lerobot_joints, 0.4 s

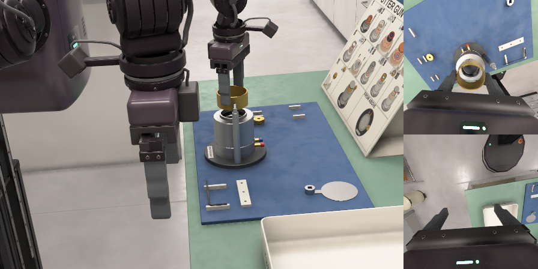R joints 14 136 -15 115 -72 41 109, 336 -466 314, 0 0 -100, 0 100 0, 110. L joints 119 38 -121 119 -69 14 -34, 410 151 159, -1 0 -100, -37 -93 0, 66. Torso joints 787. Base. Camera 426 -1080 672, -6 89 -44, 100 4 -7
{"right_j1.pos": 14.2, "right_j2.pos": 135.5, "right_j3.pos": -15.5, "right_j4.pos": 114.7, "right_j5.pos": -71.6, "right_j6.pos": 40.7, "right_j7.pos": 109.2, "right_grip.pos": 100, "left_j1.pos": 119.0, "left_j2.pos": 38.3, "left_j3.pos": -120.9, "left_j4.pos": 119.5, "left_j5.pos": -68.9, "left_j6.pos": 13.9, "left_j7.pos": -34.1, "left_grip.pos": 60, "t1.pos": 786.8, "forward.pos": 0.0, "left.pos": 0.0, "turn_left.pos": 0.0}

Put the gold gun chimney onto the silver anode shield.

{"right_j1.pos": 14.4, "right_j2.pos": 135.6, "right_j3.pos": -15.6, "right_j4.pos": 114.8, "right_j5.pos": -71.7, "right_j6.pos": 40.7, "right_j7.pos": 109.2, "right_grip.pos": 100, "left_j1.pos": 117.5, "left_j2.pos": 38.3, "left_j3.pos": -121.6, "left_j4.pos": 119.4, "left_j5.pos": -67.9, "left_j6.pos": 12.0, "left_j7.pos": -34.2, "left_grip.pos": 51, "t1.pos": 786.9, "forward.pos": 0.0, "left.pos": 0.0, "turn_left.pos": 0.0}
